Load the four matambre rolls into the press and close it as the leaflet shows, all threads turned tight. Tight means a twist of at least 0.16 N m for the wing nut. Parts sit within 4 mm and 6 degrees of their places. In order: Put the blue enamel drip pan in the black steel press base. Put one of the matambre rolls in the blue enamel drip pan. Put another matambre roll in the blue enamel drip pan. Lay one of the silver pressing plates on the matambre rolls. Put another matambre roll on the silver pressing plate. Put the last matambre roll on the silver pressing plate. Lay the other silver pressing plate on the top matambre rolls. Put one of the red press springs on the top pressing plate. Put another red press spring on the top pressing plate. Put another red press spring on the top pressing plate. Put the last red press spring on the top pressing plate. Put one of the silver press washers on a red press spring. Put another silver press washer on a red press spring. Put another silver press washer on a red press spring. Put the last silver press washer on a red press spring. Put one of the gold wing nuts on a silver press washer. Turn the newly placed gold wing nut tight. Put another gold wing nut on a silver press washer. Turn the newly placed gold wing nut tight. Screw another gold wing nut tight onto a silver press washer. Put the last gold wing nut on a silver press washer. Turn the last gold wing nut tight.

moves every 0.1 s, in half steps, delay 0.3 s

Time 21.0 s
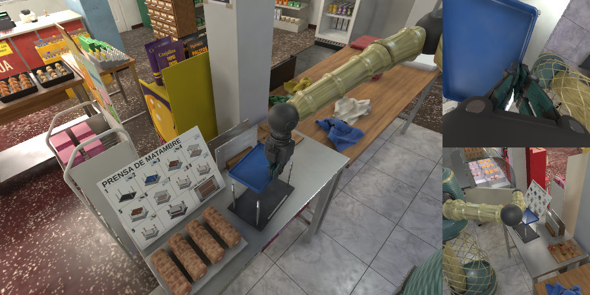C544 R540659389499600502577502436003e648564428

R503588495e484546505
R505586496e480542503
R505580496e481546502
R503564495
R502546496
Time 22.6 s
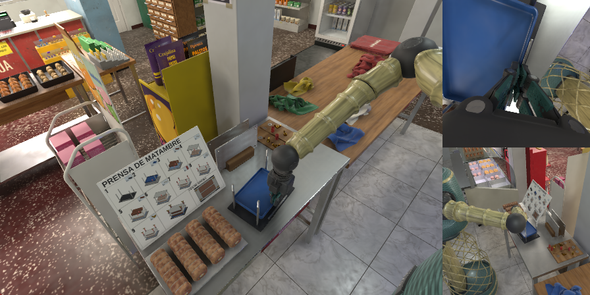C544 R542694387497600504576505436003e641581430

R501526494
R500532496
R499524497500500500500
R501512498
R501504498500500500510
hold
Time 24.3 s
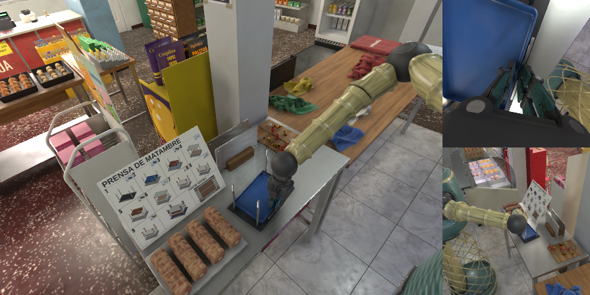C544 R542701386497600504577504436016e639585430

R489406495500472500540e514448498
R482404491499466497522e504448497
R471408487499464497500
R459422484498462499500
R452432480498462499500
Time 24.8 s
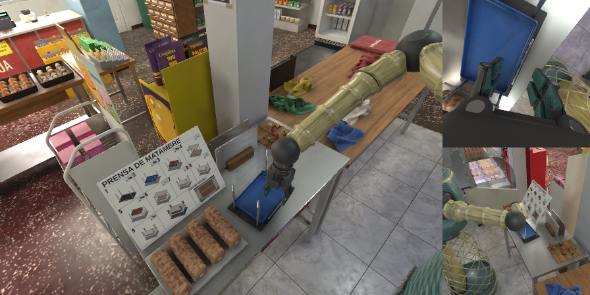C544 R540680385497600503586504450066e642574429

R445442476499464497500
R438450475499464497500
R436462472498462499500
R434470471500462500500e437488492
R432478470500464500500e429498491
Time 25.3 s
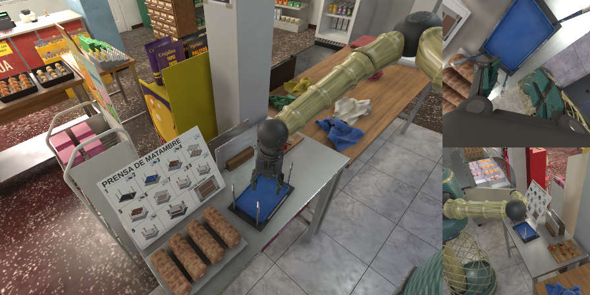C544 R527662380498600501599502483066e630562428

R430484471500464500500
R428490470498464499500
R428500470498464499500
R429512468500462500500
R430526469500462500500
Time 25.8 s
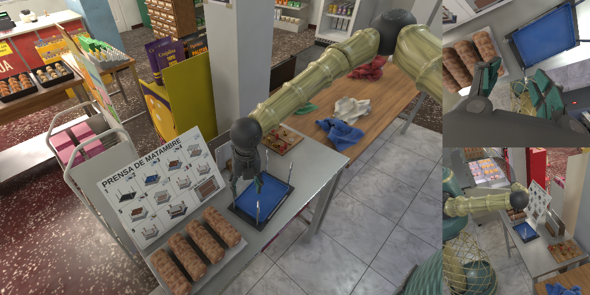C544 R508656372499600500598501519066e610560424

R439546474500464500500
R450566479502464501500
R465584485502464501500e454558488
R479592489499466502500
R491584495499476502500
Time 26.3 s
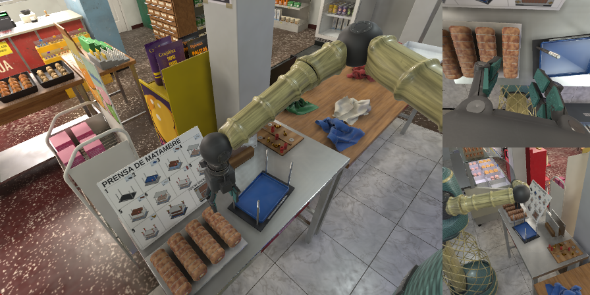C544 R490666364500600500585500552066e589567419

R500562500502488501500
R503532499502496501500
R501508498
hold
hold
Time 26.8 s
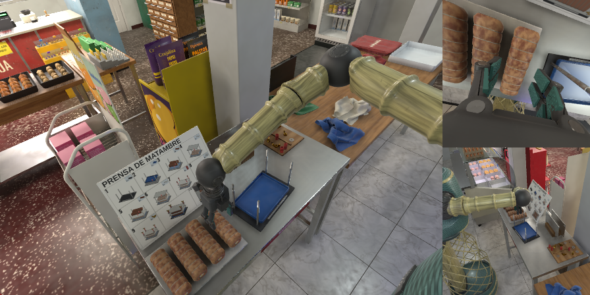C544 R487685363500600500574500567066e583578417

R502516501
R503534499
R504544497
R503546499499502502500
R500542500
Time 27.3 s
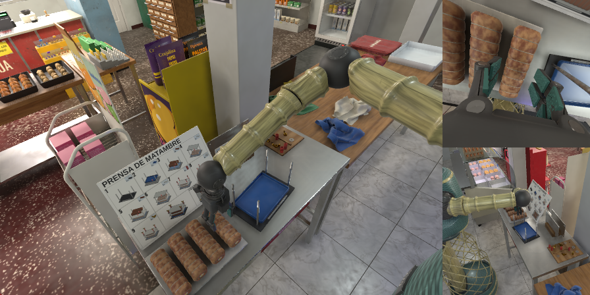C544 R487689363500600500574500567066e582581417

R500534500
R500518500
hold
hold
R500500500500500500483
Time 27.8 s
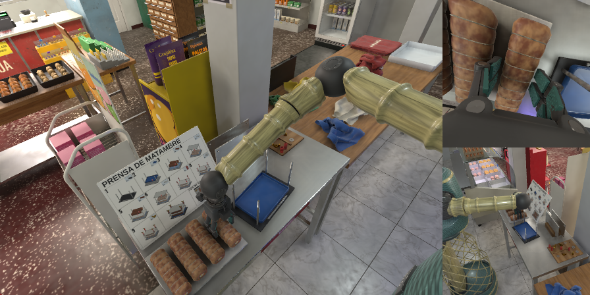C544 R487699363500600500574500567066e581586416

R500500500
hold
hold
hold
hold
R501476498500500500494
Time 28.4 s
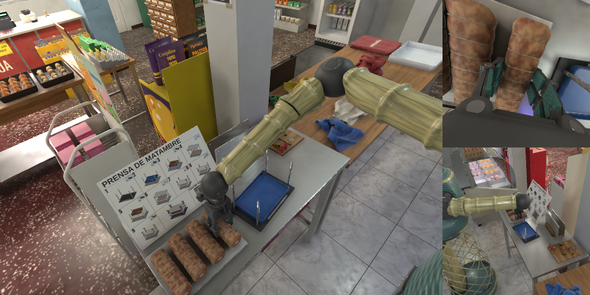C544 R488699363500600500574500567054e581586416

R501450498500502500500e510474507
R498422499500512500500
R500406500501524498500
R499402502501530498500
R501408503500534500500e521454506
R505416507500536500500
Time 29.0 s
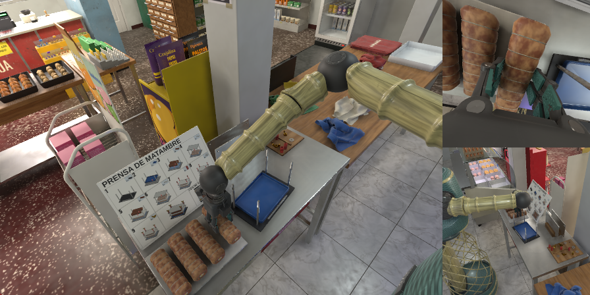C544 R488687363500600500579500562054e584577417

R510420512500536500500
R512424515498536499500
R516428517498536499500
R521436524501536498500
R527442531501536498500
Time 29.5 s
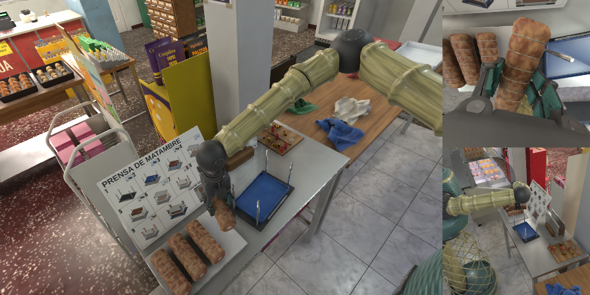C544 R489663365499600500595501533054e591565419

R534450540500536500500
R541460543500536500500
R544472547500536500500e560490515
R544482549501536498500
R547492553501534498500
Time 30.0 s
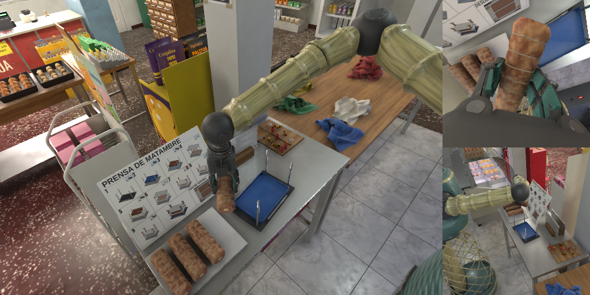C544 R497648373500600500600500498054e604556422

R549498554500534500500
R551502555500536500500
R552506558501536498500
R553518558501536498500
R550528557500534500500e561522508
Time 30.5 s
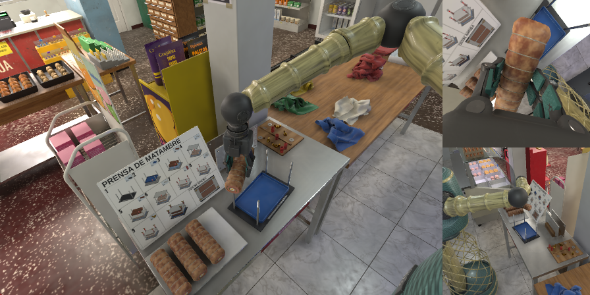C544 R510645388500600500593500464054e622555426

R537534541500528500500
R522538523501520498500
R508524506
hold
R499496497
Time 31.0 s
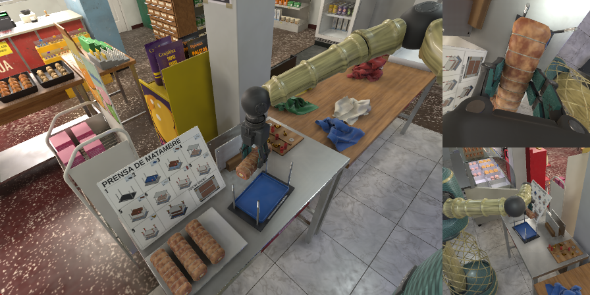C544 R523653402500600499578500437054e635560428

R501496498
hold
hold
R498516499502502501500
R499538497
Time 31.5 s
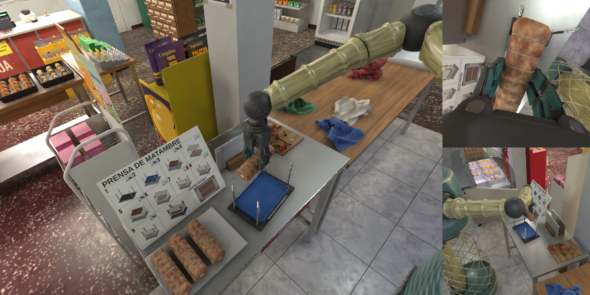C544 R523655403500600500577500436054e635560428

R499564497
R500582500
R500590500499500502500e484550505
R501590498e482554504
R502586496
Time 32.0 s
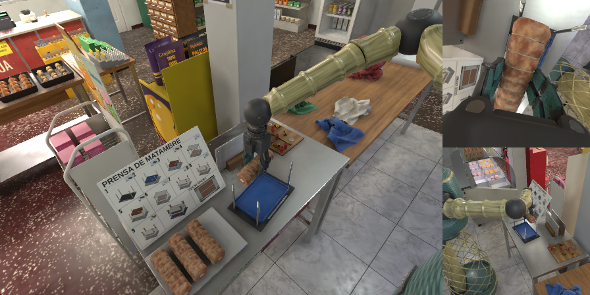C544 R523666403500600501576500435054e631566428

R502576496
R501558498
R501540498
R499532497
R499526497
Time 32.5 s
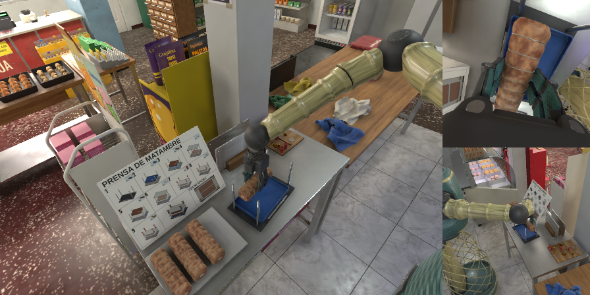C544 R523690403500600500576500435054e627577429

R501514498
R500504500500500500510
hold
hold
hold
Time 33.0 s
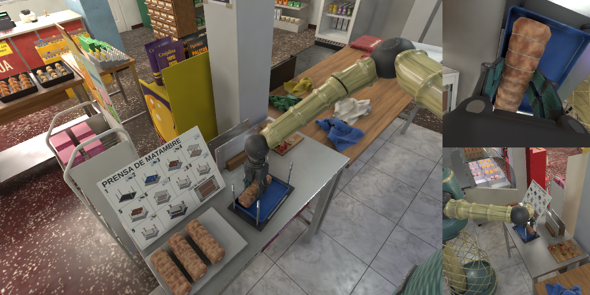C544 R523697403499600500576501435054e625580429

hold
hold
R501474498
R499446497500498500500e513478500
R497420496500488500500
R496404495500476500500
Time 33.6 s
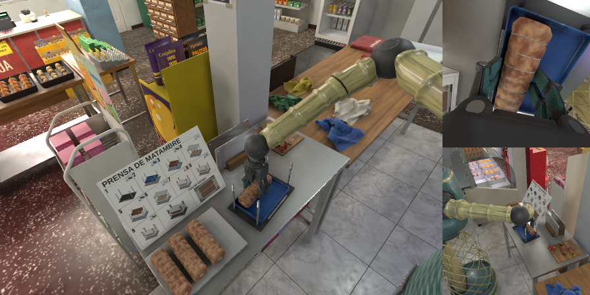C544 R523697403499600500576500435064e626579429

R488398487500468500500
R480406478500464500500
R469418468499462497500e480464495
R460430459499462497500
R453450451500462500500
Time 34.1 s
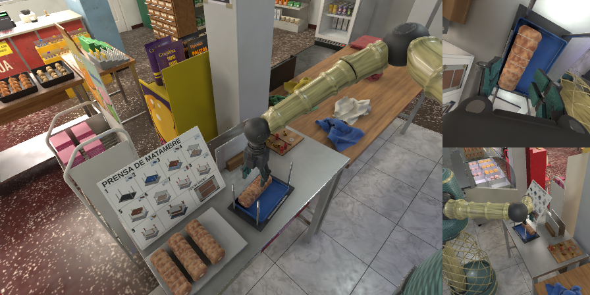C544 R521673401499600500587501451064e629567428

R448466444500462500500
R444482442500464500500
R442494441500464500500
R443504440498462499500
R445510441500462500500e428516483
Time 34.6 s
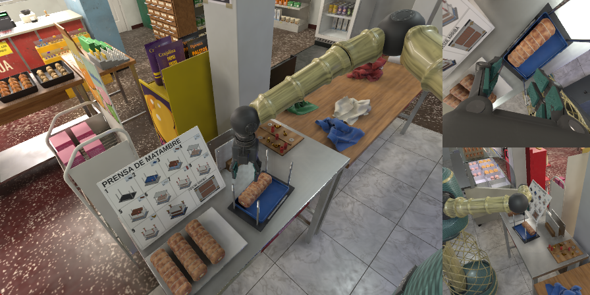C544 R509658388500600500599500486064e615561426

R444516442499464502500
R445520441499462502500
R445524441500462500500
R443528440500464500500
R441532439499464502500
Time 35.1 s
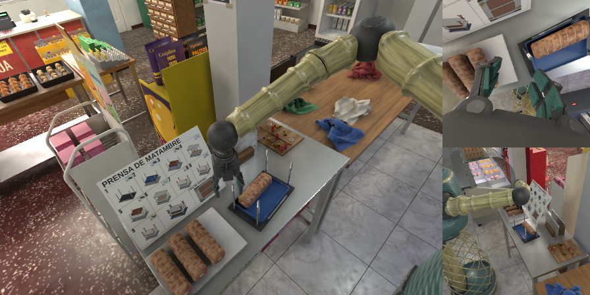C544 R494661372500600500598500522064e594564420

R443540440499462502500
R446556443499462502500
R453568451501466503500
R472568470502478501500
R490556488500488500500
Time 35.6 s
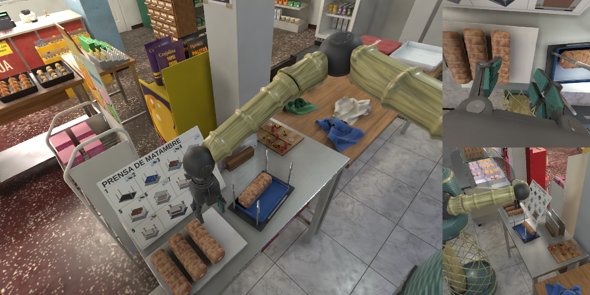C544 R478671355501600499583500555064e573572411

R499532497499494502500
hold
hold
hold
R501516498
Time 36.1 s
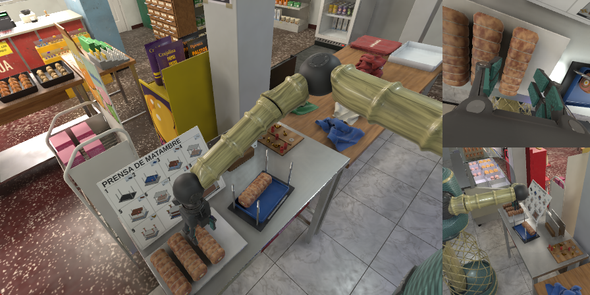C544 R473685349500600500574500568064e567579408

R504534497500502500500e496528500
R503544495
R502546496500502500500
R501544498
R501534498
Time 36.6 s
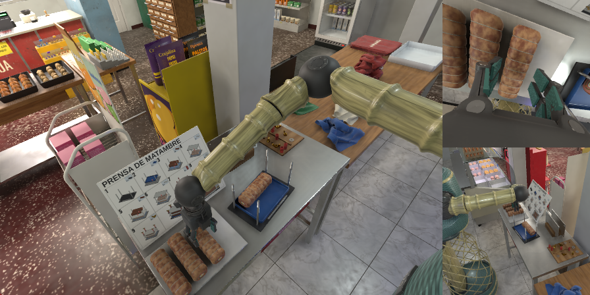C544 R473689349500600500574500567064e566584407

R501520498
hold
hold
R500498500500500500485
R500498500
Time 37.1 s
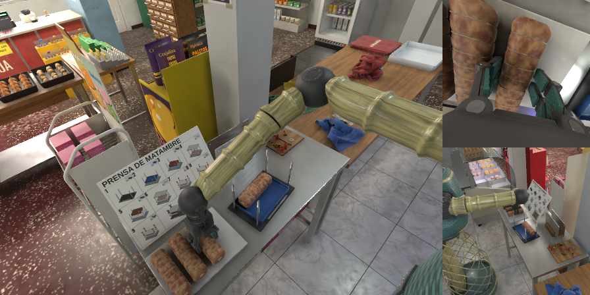C544 R473698349500600500575500567064e565588406

hold
hold
hold
R500500500502500501494
hold
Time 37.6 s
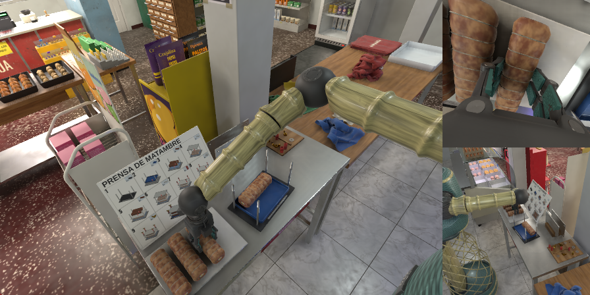C544 R473698349500600500575500567054e565588407

hold
R500476500
R500448500500502500500
R500418500499512502500
R504402500499524502500
R510396507498530504500e535446520
R519402512496534503500
R529412519496536503500
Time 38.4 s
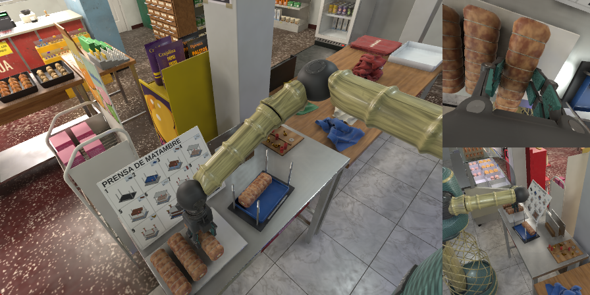C544 R473686349499600500579501562054e568578409

R537420525498536504500
R544430529498536504500
R551440533498536504500
R557454538498538504500
R560462542500538504500
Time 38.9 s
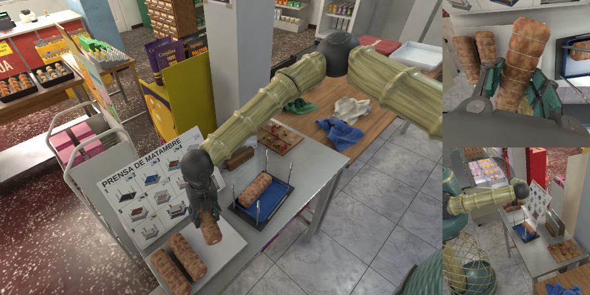C544 R481662354495600499594505533054e583564416

R562472541500536504500e581484526
R564478542500536504500
R565486544500536504500
R565488544501536503500
R568494543501536503500
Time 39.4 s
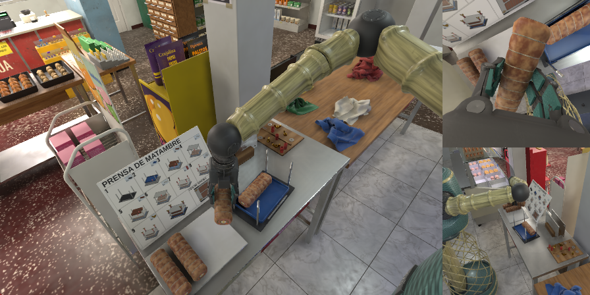C544 R497651364490599500599510498054e605558423

R569494544503536504500e587504515
R573496546503536504500e588508511
R576500550501536503500
R579502551503534504500
R577506551503534504500
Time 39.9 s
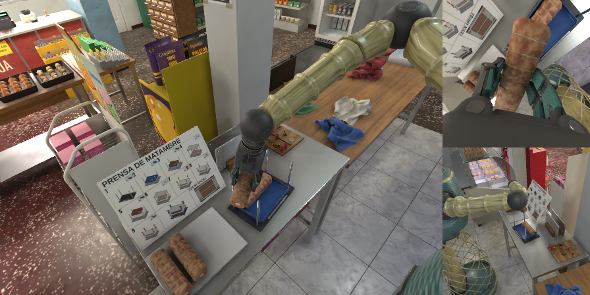C544 R516649377486599506592515464054e629557427

R561516538502528501500
R541522525502518501500
R519516512503508499500
hold
hold
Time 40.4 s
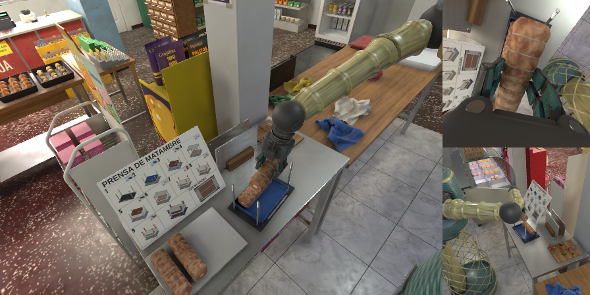C544 R535653390485598511576519438054e651560427

R499496497500500500500
hold
R499508502
R499526502499500502500e501522503
R498550499e493534505
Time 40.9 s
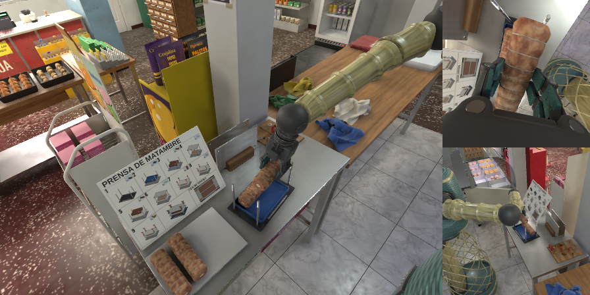C544 R537654391486598512575519437054e651560427

R501574498e487540507
R501586498
R501592498
R501586498
R502582496e482548504
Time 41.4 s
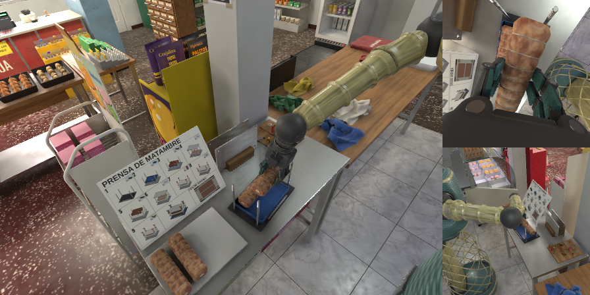C544 R536668392485598512575519437054e648569429

R502568496
R501550498
R501536498
R501530498
R501520498
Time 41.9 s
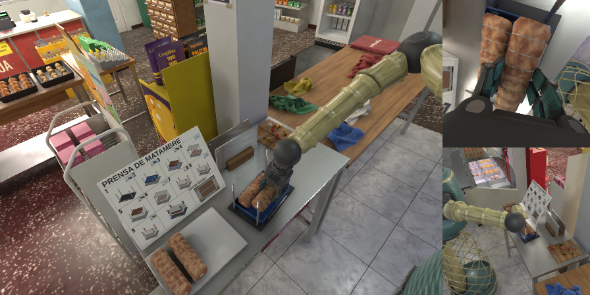C544 R536690392485598512575519437054e642580430

hold
R501500498500500500510
R498500499500500500507
hold
hold
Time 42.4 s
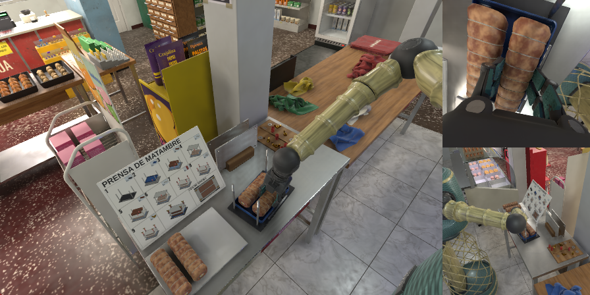C544 R537696392485598512575519437054e641582430

R501500498
hold
hold
R504480497
R506458496
R501444503500502500500e521474499
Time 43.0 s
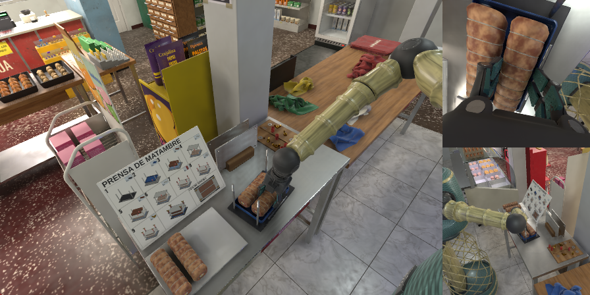C544 R536697392485598512575519437061e641582430

R493436514499504497500e514472498
R481436537496506494500
R470436559496508494500
R462440566494510495500
R462444570494510495494
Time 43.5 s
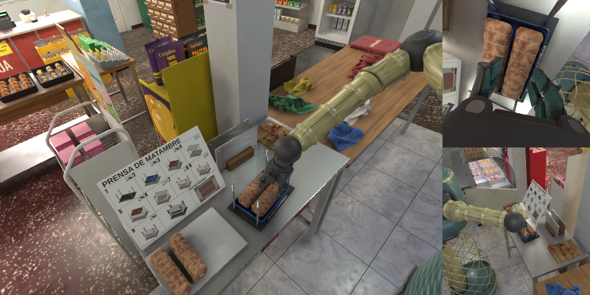C544 R536682395487599511573517434061e645574429

R461446572495510493500e479480498
R459448571495510493500
R458450573495510493500
R457450575495510493500
R457454575496510495500
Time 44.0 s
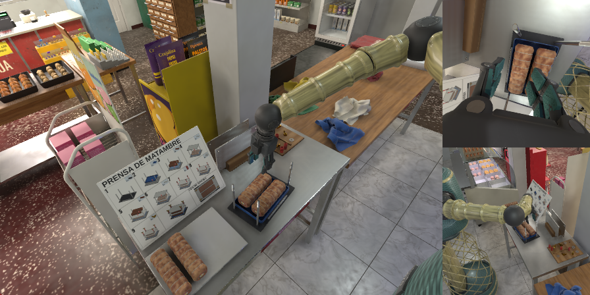C544 R525666415494600506568508427055e641567429

R458460573496510495500
R462470566497508496500
R469486556499506497500e467508499
R483512534499504497500
R494528512
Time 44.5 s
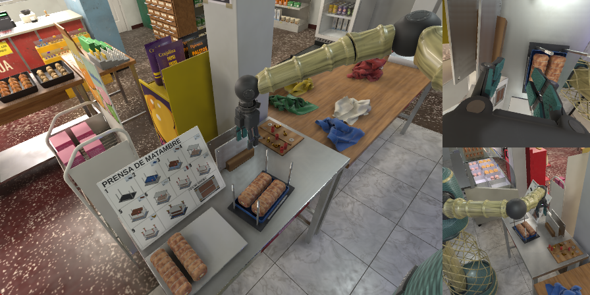C544 R514654435499600501561501421055e630563428

R497520501
hold
R501500498
hold
R498498499
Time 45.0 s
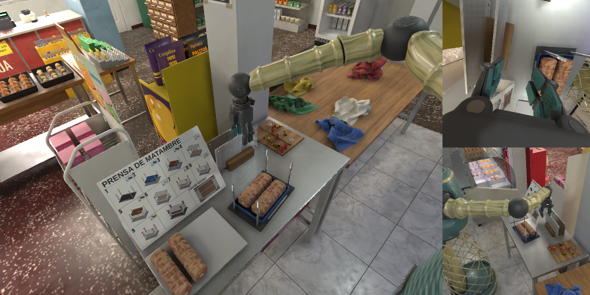C544 R511658440500600500560500420055e626566428

R491492504
R478486511500498500469
R459496524500496500500
R445514533500494500500
R449532530500494500500
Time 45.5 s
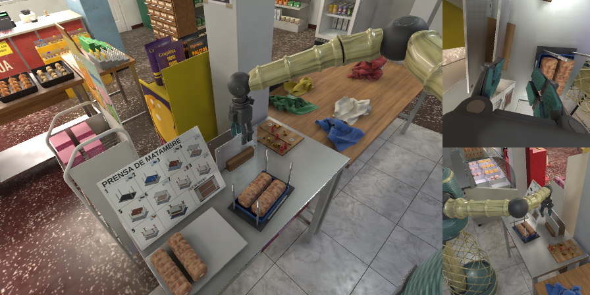C544 R509656441500600500560500420054e624566428

R461542523502494501500
R483546512
R495546502
R501544498
R501538498
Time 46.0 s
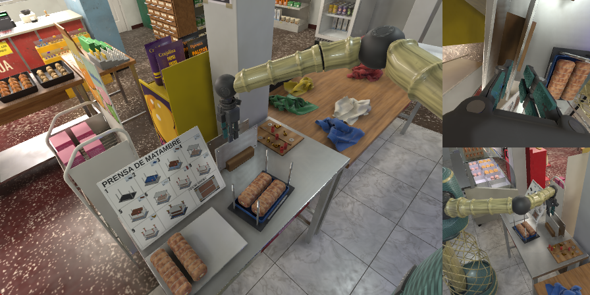C544 R498665448501600500564499423024e612572426

R500522500
hold
hold
R499498497500500500476
hold
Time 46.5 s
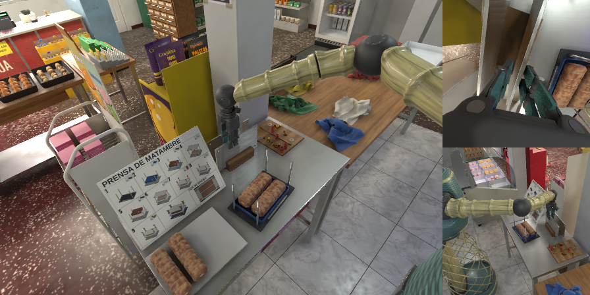C544 R498673448500600500564500423024e610576426

hold
R500500500
hold
hold
hold
